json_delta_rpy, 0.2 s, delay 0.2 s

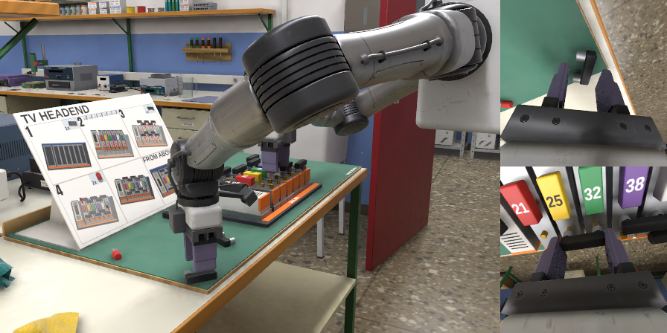R 433 18 116, 0 0 -100, 0 -100 0, 54. L 377 442 50, 0 0 -100, -78 63 0, 39. Base. Camera -74 1098 417, 46 -85 -25, -88 -47 -1

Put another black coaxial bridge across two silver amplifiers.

{"right": {"position": {"x": 0.6, "y": 0.8, "z": -5.5}, "rotation": {"roll": -0.1, "pitch": 0.3, "yaw": -0.5}, "grip": 0.46}, "left": {"position": {"x": 0.9, "y": 0.3, "z": -5.3}, "rotation": {"roll": -0.4, "pitch": -0.2, "yaw": 0.0}}}
